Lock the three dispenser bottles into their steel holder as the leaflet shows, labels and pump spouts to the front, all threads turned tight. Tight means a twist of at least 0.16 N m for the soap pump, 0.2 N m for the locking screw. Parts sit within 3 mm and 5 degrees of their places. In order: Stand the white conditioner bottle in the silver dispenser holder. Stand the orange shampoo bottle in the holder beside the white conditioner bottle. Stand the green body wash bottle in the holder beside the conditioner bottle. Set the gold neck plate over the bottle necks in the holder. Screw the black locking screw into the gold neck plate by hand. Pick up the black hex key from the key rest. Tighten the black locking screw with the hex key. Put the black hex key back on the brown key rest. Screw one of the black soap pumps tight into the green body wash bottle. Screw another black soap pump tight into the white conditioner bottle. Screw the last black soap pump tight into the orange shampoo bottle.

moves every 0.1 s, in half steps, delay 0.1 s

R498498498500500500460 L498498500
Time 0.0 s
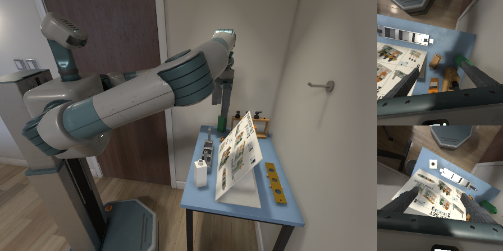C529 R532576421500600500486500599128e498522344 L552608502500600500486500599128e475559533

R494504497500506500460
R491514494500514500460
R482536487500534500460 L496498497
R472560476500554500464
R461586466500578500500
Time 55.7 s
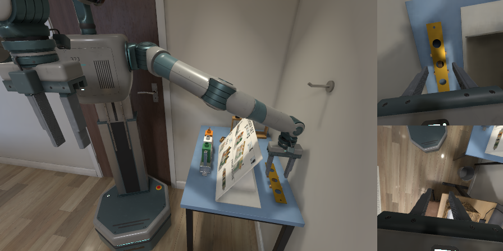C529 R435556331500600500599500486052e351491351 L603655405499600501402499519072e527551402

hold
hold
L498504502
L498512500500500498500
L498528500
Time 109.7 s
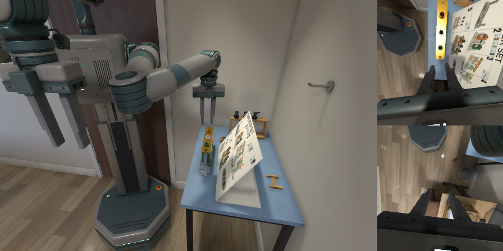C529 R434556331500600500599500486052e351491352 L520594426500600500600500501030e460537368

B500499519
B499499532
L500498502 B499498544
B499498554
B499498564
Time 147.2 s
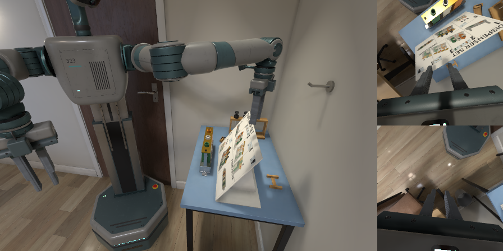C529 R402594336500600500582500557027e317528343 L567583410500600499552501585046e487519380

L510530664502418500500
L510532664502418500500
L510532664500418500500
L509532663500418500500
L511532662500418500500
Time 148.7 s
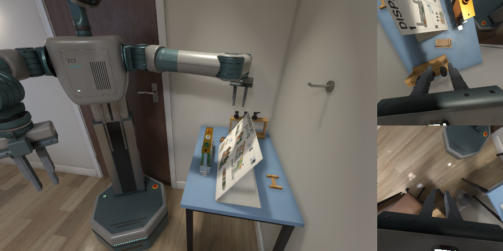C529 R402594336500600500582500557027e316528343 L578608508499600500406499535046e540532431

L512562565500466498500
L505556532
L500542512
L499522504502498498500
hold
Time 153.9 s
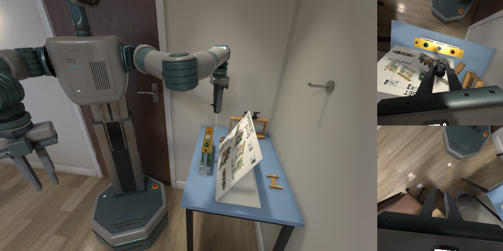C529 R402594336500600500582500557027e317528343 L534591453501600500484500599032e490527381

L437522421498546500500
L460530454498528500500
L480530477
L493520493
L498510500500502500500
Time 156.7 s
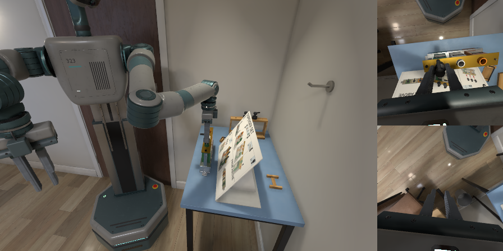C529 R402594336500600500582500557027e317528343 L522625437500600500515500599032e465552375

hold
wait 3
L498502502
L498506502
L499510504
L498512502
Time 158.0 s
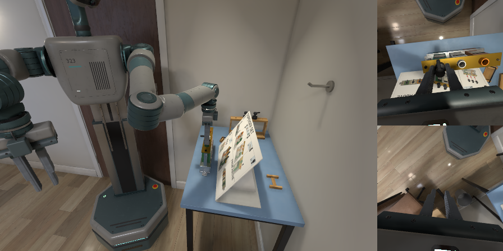C529 R402594336500600500582500557027e317528343 L522628437500600500515500599032e465554376

L500508502
L500508502
L498498502
hold
hold
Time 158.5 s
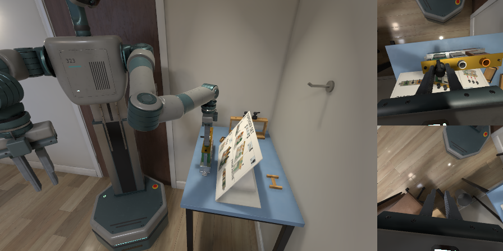C529 R401594336500600500582500557027e317528343 L522629437500600500515500599032e465555376

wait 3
L500500502
L500502502
hold
L500502502500506500500
L500502502500540500500
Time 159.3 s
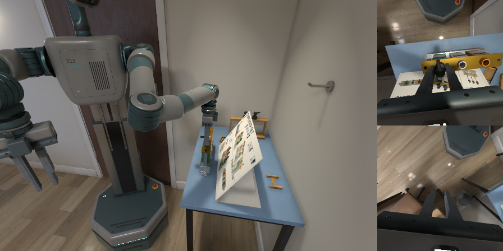C529 R401594336500600500582500557027e317528343 L522629437500600500515500599032e465555376

L500502500500578500500
L498502500500610500500
L498502502500624500500
L498502502500628500500
L498502502500628500500
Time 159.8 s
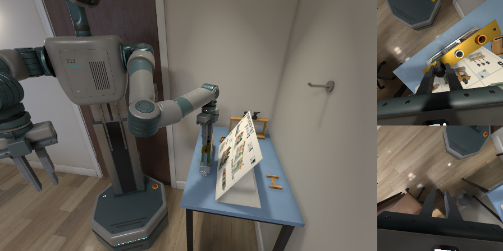C529 R401594336500600500582500557027e317528343 L523629437500600500568500573032e463562378

L498502502500628500500e480548515
L498502502500630500500e487522506
L498502502500630500500
L498502502500622500500e487528510
L498502502500588500500
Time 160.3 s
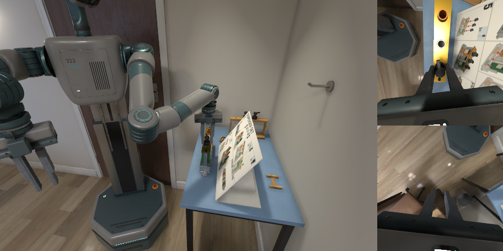C529 R401594336500600500582500557027e317528343 L523629437500600500600500491032e461570380

L498502502500550500500
hold
hold
hold
hold
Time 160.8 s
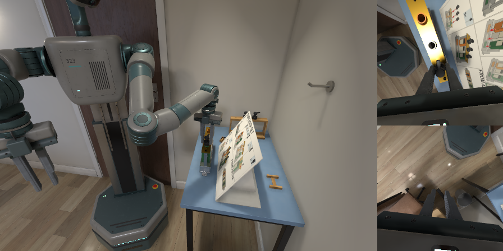C529 R401594336500600500582500557027e317528343 L522629437500600500593500462032e460573382

L500498502
hold
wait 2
L498498502500500500540
L498498502500500500540
L498498502500500500531
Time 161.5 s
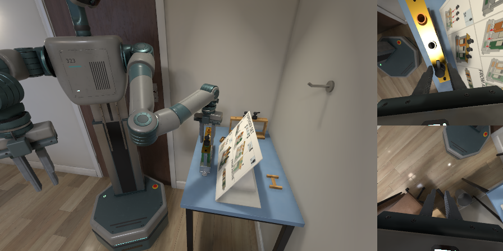C529 R402594336500600500582500557027e317528343 L523629437500600500593500462058e460573382

hold
L498500502500484500500
L498502502500444498500
L498502502500404498500
L498500502500378498500
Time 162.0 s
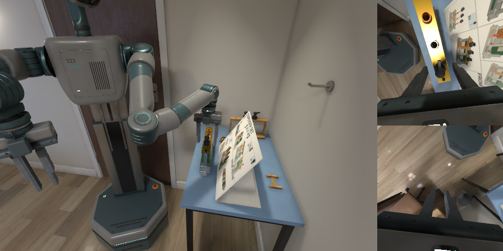C529 R402594336500600500582500557027e317528343 L522629437500600500597500478074e460573381

L498498502500368500500
L500498502500364500500e515434479
L500498502500362500500
L500498502500362500500
L498498502500364500500
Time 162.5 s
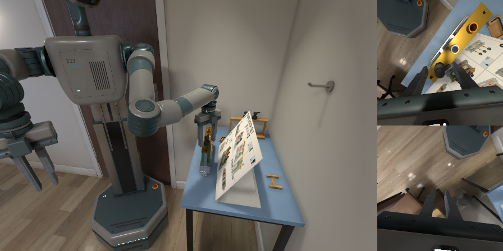C529 R402594336500600500582500557027e317528343 L523630437500600500576500565074e463561378

L498496502500364500500
L498496502500364500500
L498496500500364500500
L498498500500364500500
L498498500500364500500
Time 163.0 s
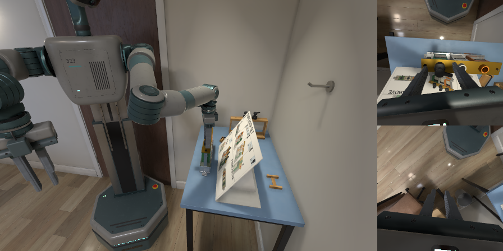C529 R402594336500600500582500557027e317528343 L523629437500600500489500599074e467549375

L498498502500364500500
L498498502500364500500
L498498502500364500500
L498498502500364500500
L498496502500378500500
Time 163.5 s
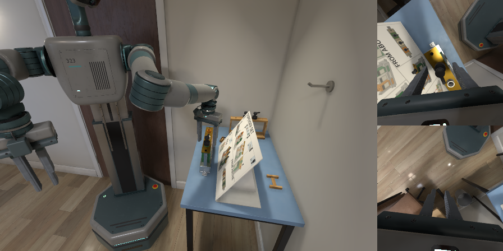C529 R402594336500600500582500557027e317528343 L522629437500600500412500547074e472538375

L498498502500418500500
hold
hold
hold
hold
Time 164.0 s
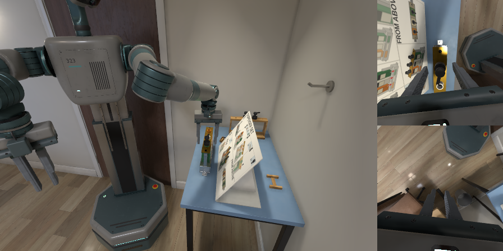C529 R402594336500600500582500557027e317528343 L523629437500600500400500504074e475531375

L498498502500500500460
L498498502500500500460
L498498502500500500460
L500498500500500500460
L500498500500500500466
hold
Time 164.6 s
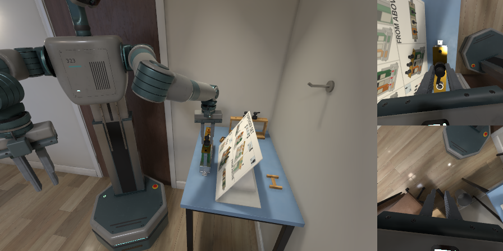C529 R402594336500600500582500557027e317528343 L523629437500600500400500504032e475531375

L498498502500518498500
L498498502500558498500
L498498502500600500500
L500498502500626500500
L500498502500636500500
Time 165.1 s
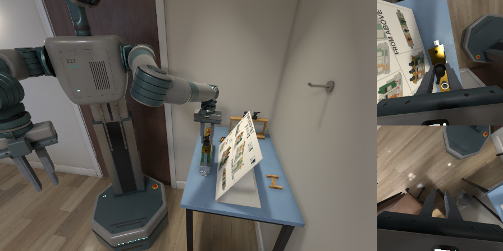C529 R402594336500600500582500557027e317528343 L523629437500600501407500537032e473534375

L498500502498638500500
L498500502500640500500
L498500502500642500500e474552502
L498500502500642500500
L498498502500640500500
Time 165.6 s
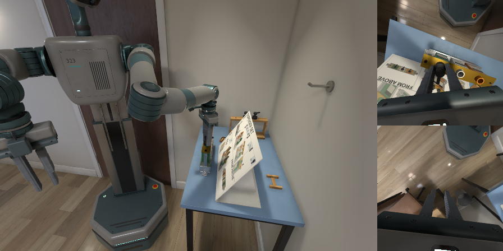C529 R402594336500600500582500557027e317528343 L523629437500600500480500598032e468546375

L498498502500640500500
L498498502500640500500
L498498502500640500500
L498500502500640500500
L498500502502642500500
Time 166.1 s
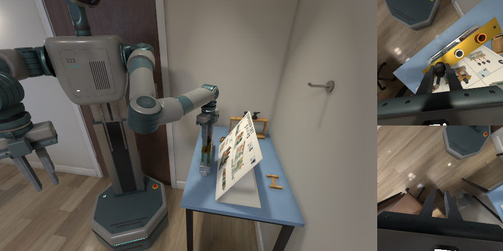C529 R402594336500600500582500557027e317528343 L523630437500600500571500571032e464558377

L498498502502642500500e478558518
L498498502502642500500
L498498502500640500500
L498498502500624500500
L498498502500582500500
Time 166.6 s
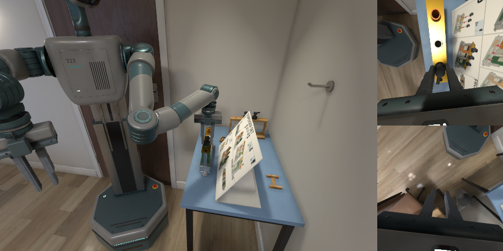C529 R402594336500600500582500557027e317528343 L523630437500600500598500479032e461571381

L498498502500542500500
hold
hold
hold
L498498502500500500540
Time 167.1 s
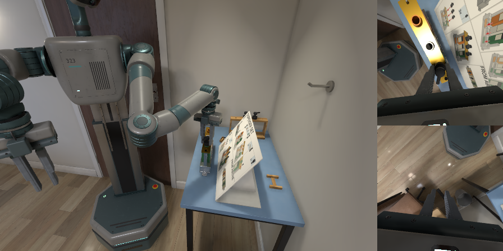C529 R402594336500600500582500557027e317528343 L523630437500600500588500453032e460576383

L498498502500500500540
L498498502500500500525
hold
L500498502500496500500
L500498502500462500500
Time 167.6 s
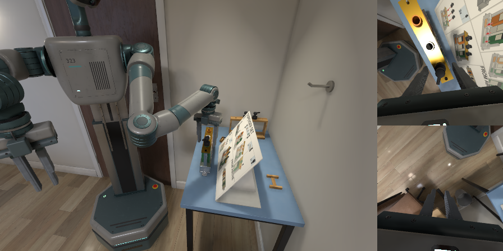C529 R402594336500600500582500557027e317528343 L522630437500600500588500453072e460576383

L500498502500418500500
L498498502500382500500e510440476
L498498502500364500500
L498498502500358500500
L498498502500356500500
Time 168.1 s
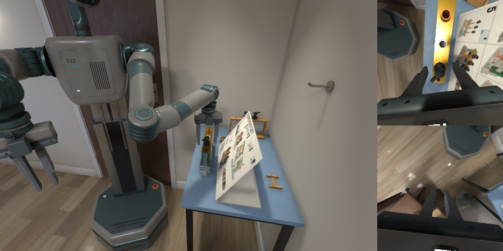C529 R402594336500600500582500557027e317528343 L523630437500600500599500516073e462568380

L498498502500354500500
L498498502500354500500
L498498502500354500500
L498498502500356500500e518432487
L498498502500356500500
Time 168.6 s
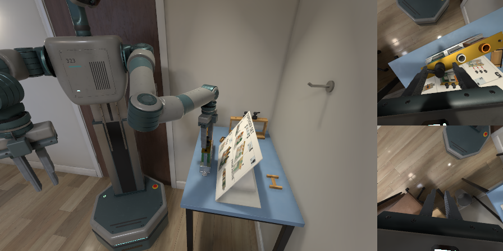C529 R402594336500600500582500557027e317528343 L523630437500600500536500593073e465556376

L498498502500356500500
L498498502500356500500
L500498500500356500500
L500498500500354500500
L498498500500354500500
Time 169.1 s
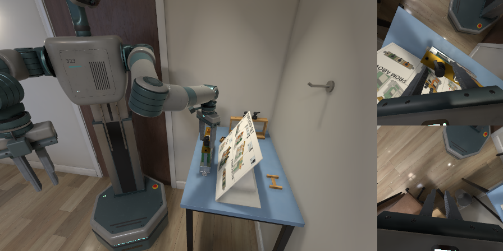C529 R402594336500600500582500557027e317528343 L523630437500600500439500580073e470542375

L498498502500354500500
L498496502500356500500
L498498502500356500500
L498498502500356500500
L498498502500356500500
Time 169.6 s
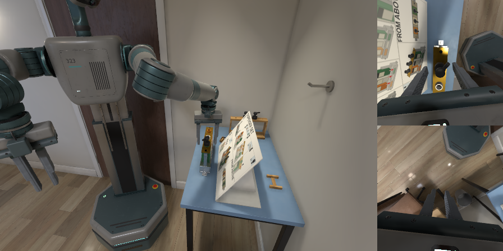C529 R402594336500600500582500557027e317528343 L523630437500600500401500489073e475530375

L498498502500356500500
L498496502500354500500
L500498502500354500500
L498498502500354500500
L498498502500356500500
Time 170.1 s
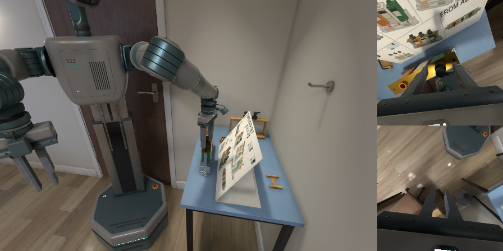C529 R402594336500600500582500557027e317528343 L523630437500600500458500409073e482518378

L498498500502356500500e530444524
L498498500500358500500
L498498500500392500500
L498496502500436500500
hold
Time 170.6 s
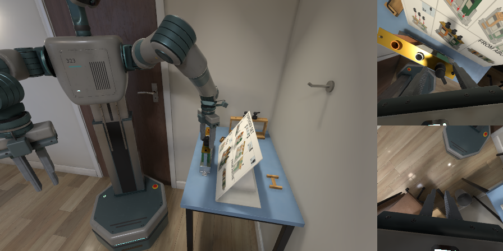C529 R402594336500600500582500557027e317528343 L523630437500600500548500412073e490506384

hold
L498498500
L498498500500500500460
L498498502500502500460
L498498502500502500460
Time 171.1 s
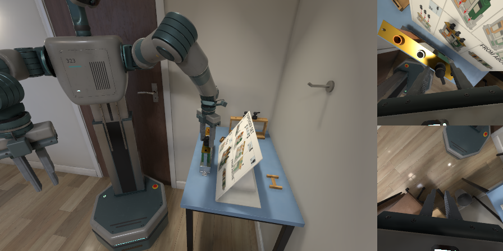C529 R402594336500600500582500557027e317528343 L523630437500600500554500416044e491505384

L498498502500500500467
L498498502500502500500
L498498502500536500500
L498500502500582500500e468538475
L498500502500620500500
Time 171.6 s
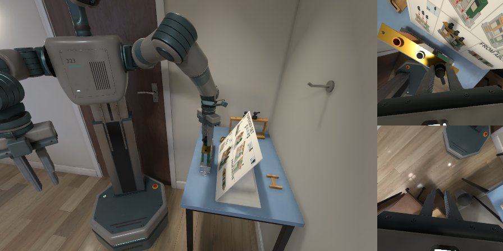C529 R402594336500600500582500557027e317528343 L523630437500600500545500411032e491505384

L498500502500638500500
L498500502500644500500
L498500502500646500500
L498500502500646500500
L498500502500646500500
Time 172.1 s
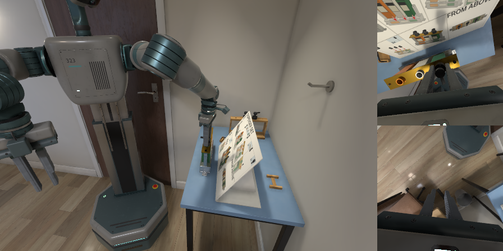C529 R402594336500600500582500557027e317528343 L523630437500600500452500412032e483516379

L498500502500644500500
L498500502500644500500
L498500502500646500500
L498500502500646500500
L498500502500646500500
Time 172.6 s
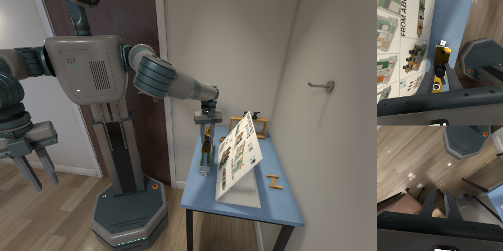C529 R402594336500600500582500557027e317528343 L523630437500600500400500496032e476528376

L498500502500646500500
L498500502500646500500
L498500502500646500500
L498500502500644500500
L498500502500644500500
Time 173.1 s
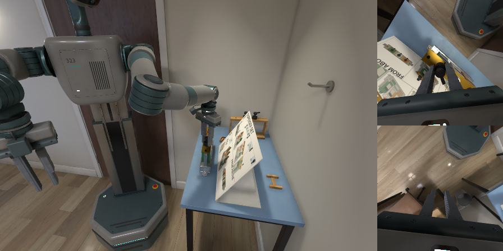C529 R402594336500600500582500557027e317528343 L523630437500600500445500584032e470541375

L498500502500646500500
L499500504500646500500
L498500502502646500500
L498500502502646500500
L498500502502646500500
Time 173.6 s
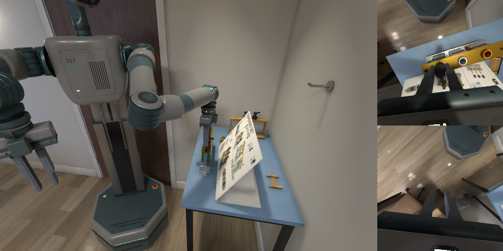C529 R402594336500600500582500557027e317528343 L523630437500600500544500590032e466554376

L501500504500646500500
L501500504500646500500
L500500502500646500500e479562520
L498500502500644500500
L498500502500642498500
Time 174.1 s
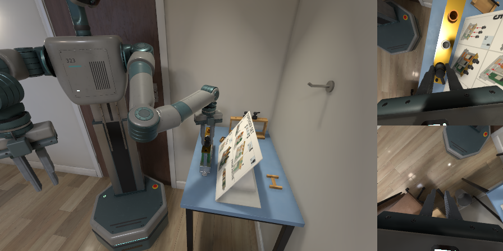C529 R402594336500600500582500557027e317528343 L523630437499600500600501509032e462568380

L498500502500608498500
L498498502500564500500
L500498502500526500500
hold
hold
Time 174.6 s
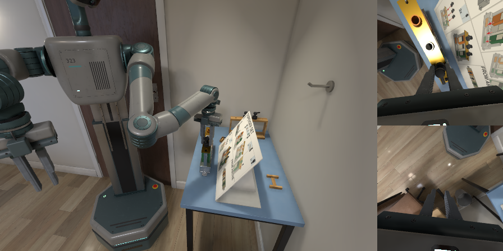C529 R402594336500600500582500557027e317528343 L523631437500600500588500452032e459577383

hold
L498498502500500500540
L498498502500500500540
L498498502500500500525
hold
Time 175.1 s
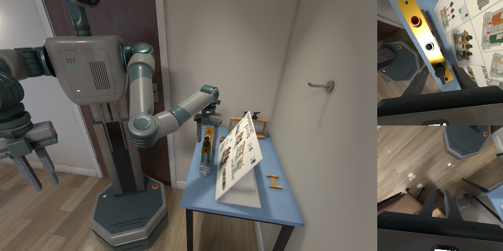C529 R402594336500600500582500557027e317528343 L523631437500600501588501452071e459577384

L498498502500484500500
L498498502500446498500
L500498502500408498500
L500498502500382500500e510440474
L500498502500372500500
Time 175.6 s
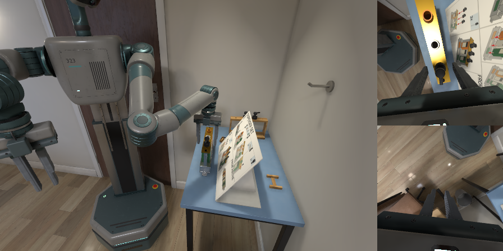C529 R402594336500600500582500557027e317528343 L523631437500600500598500482073e460574382

L498498500500370500500
L498498500500370500500
L498498502500370500500
L498498502500370500500
L498498502500370500500e514438484
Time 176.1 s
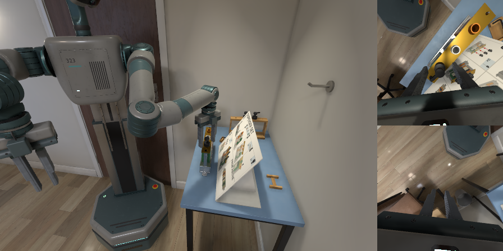C529 R402594336500600500582500557027e317528343 L523631437500600500574500568073e463562378

L498498502500370500500
L498498502500370500500
L498498502500370500500
L498498500500370500500
L498498500500370500500
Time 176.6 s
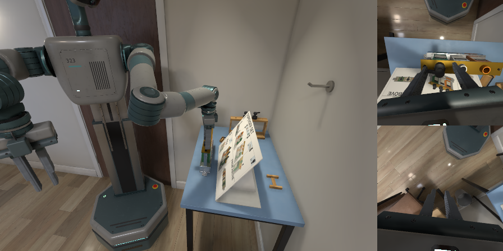C529 R402594336500600500582500557027e317528343 L523631437500600500491500600073e467550375

L498498500500370500500
L500498502500384500500
L500498502500422500500
hold
L498498502
